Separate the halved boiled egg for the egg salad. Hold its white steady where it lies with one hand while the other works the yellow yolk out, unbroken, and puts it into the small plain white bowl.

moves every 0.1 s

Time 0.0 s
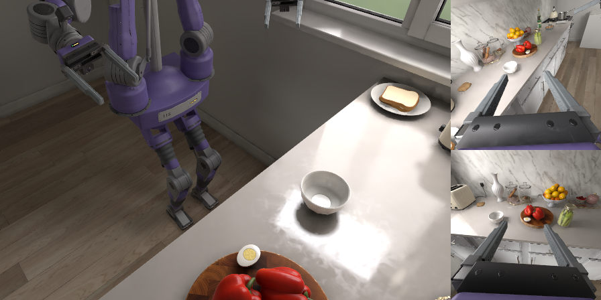C543 R448590395573532440434510425080e421567535 L545597487484532407403510520080e458566580

hold
R500496500 L500496500
R501488499e501490500 L501488499e500491499
R501479499e502481499 L501479499e500481498
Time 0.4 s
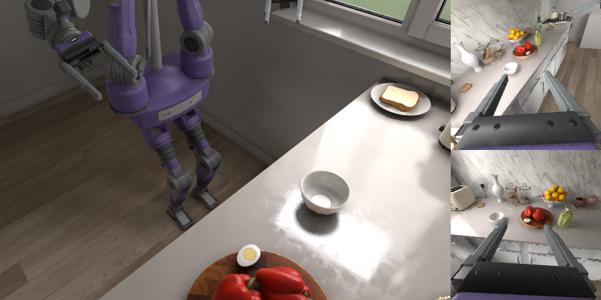C543 R448586395573532440434510425080e421566534 L545592487484532406403510520080e458565580

R502476498499500499500e504476499 L502476498499500500500e500477498
R502481498500500500500e505478500 L503481498500500500500e499479498
R500486500e505481499 L500486500e499482497
R498495502e504488500 L497495502e498489498
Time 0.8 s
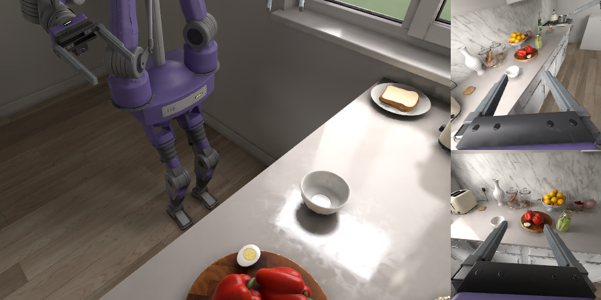C543 R449577394573531440434510425080e423556534 L545584486484531406403510520080e458556579

R498502502501500501500 L498502502
hold
hold
L498497501500500500500
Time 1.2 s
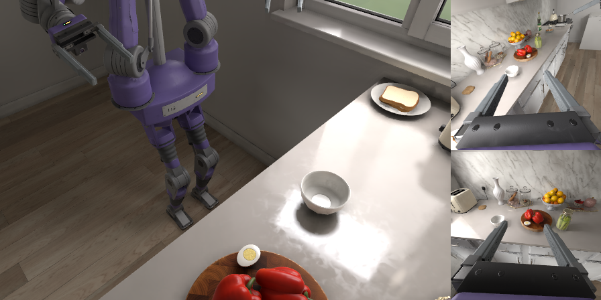C543 R448578395573533440434510425080e424555534 L544585487484531406403510520080e457555579

R502499498500500500497 L501499498
R506503495501500500500 L500504488
R509508492502500501491 L496509477
R513513489504499501500 L493514467499499501500
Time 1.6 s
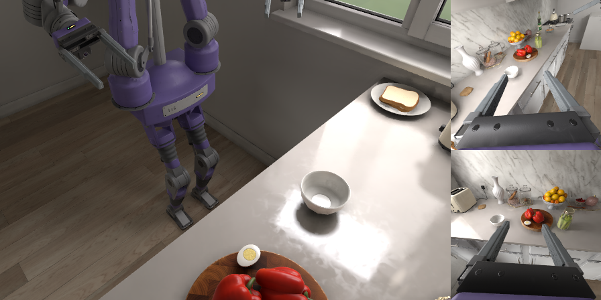C543 R451581392573535441434511425071e423555533 L544588480484532406402509520080e459554580

R517516486505499501495 L492518459
R521519484506499502500 L492520454499499501500
R522520483507499502494 L492520453499499501500
R522520483507499502500 L491520453499499501500
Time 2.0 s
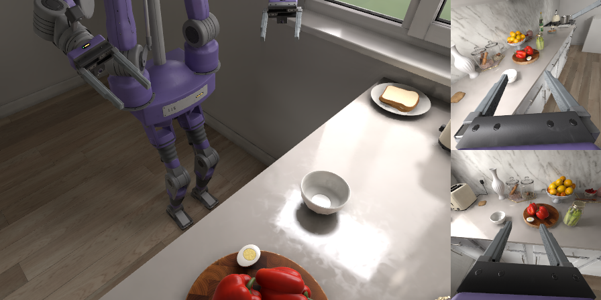C543 R460589385573542446435517425060e419553524 L540597460485530406402508519080e468553580

R521520483507499503494 L491520453498499501500
R521521483506499503500 L491520453498499501500
R522520483506499502494 L491521453499498501500
R522520483507499502500 L491521453499498501500
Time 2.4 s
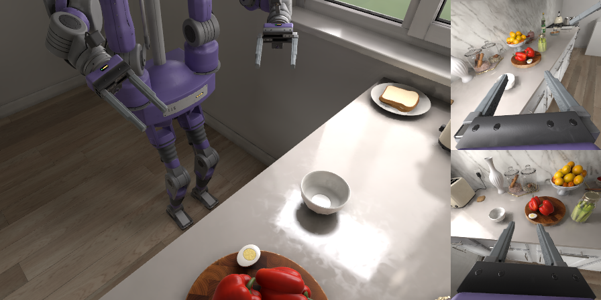C543 R469598378572549452436522426048e418552512 L535606439486527405402507517080e480552573

R521520483507499502494 L491520453499499501497
R521520483506499502500 L492520453499499501500
R521520483506499502494 L492521453499499501500
R521520483507499502500 L491521453499499501500
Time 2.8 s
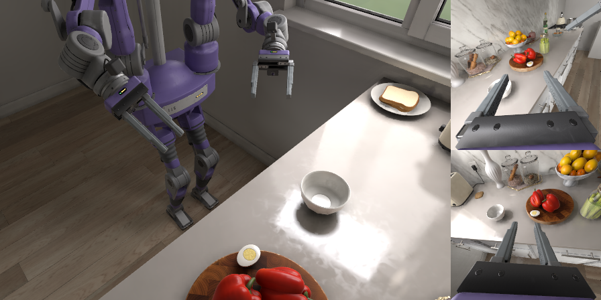C543 R479607370571556458436527428036e420553499 L531615419487525404401506515077e490554558

R522520483507499502494 L491520453499499501500
R521520483506499502500 L491520453499499501500
R521520484506499502494 L491521453499499501500
R521520484507499502500 L492520453499499501500
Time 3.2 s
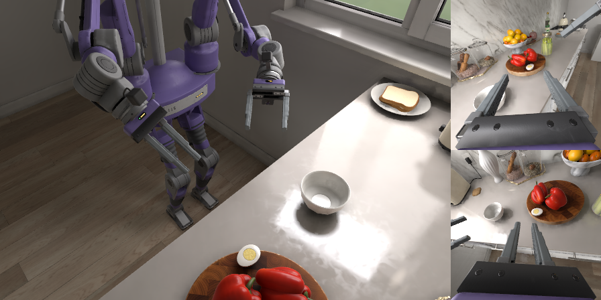C543 R488616363570562465437532430024e423557486 L527624398488523404401504514077e496561541

R522520483507499502494 L492520454499499501500
R522520483506499502500 L491520454499499501500
R522520483506499502495 L490520453499499501500
R521519483507499502500 L491520453499499501500
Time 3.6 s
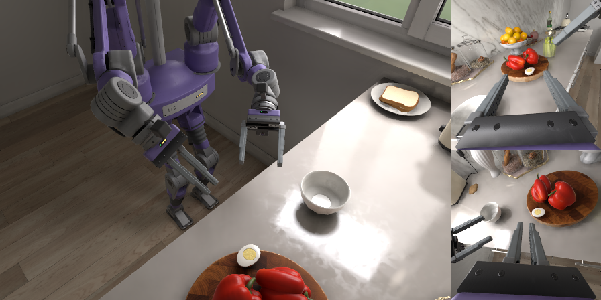C543 R498625355569567473437537432013e428563473 L523633377488521403401503512077e499571525

R521519484507499502495 L492521454499499501500
R521520483506499502500 L491520454499499501500
R521520484506499502500 L491520454498499501497
R519518485506499502500 L491520455498499501500
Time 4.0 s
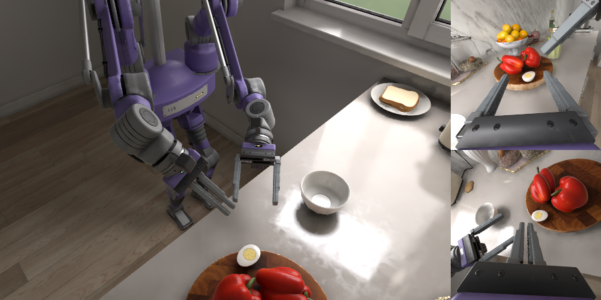C543 R507634348567572481437542435006e433574460 L519642357489519402401501511074e500586509

R516515487505500502494 L492519457499499501500
R514512490504500501500 L493515464499499501500
R511510492503499501500 L495512472499499501500
R507506495 L497507483
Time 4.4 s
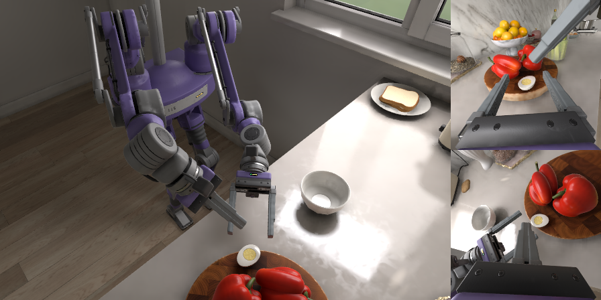C543 R512639344566574486436545437000e437583451 L516648342490518402401500510074e499603499

hold
hold
L500500501
L500501500500500500497
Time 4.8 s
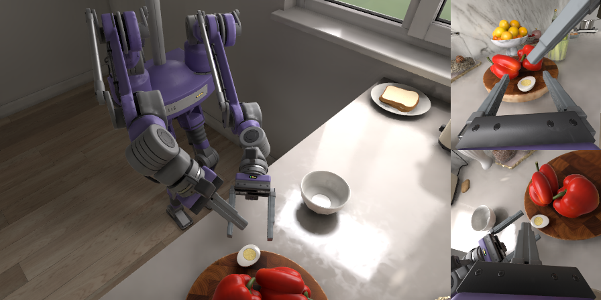C543 R513639344566574486436544437000e438584450 L516648342490518402400500510074e499605498

R500505499 L499506495500502500500
R500511499 L499513489500505500496
R500516500 L499518485500507500497
R500517500 L499519484500507500500
